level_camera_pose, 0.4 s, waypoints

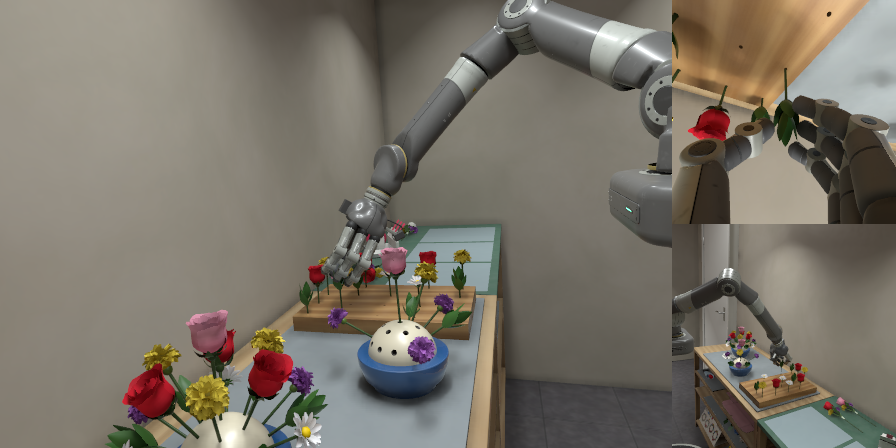R -21 276 1037, -55 82 -13, 17 -4 -98, 25, tips 0 -23 175, 30 18 176, 0 25 178, -30 17 176. Base. Camera 426, -1 16 99, 100 9 0
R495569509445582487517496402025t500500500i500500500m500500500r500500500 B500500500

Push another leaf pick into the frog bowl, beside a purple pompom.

R492558500461592496507499400010t500507498i500498500m500489497
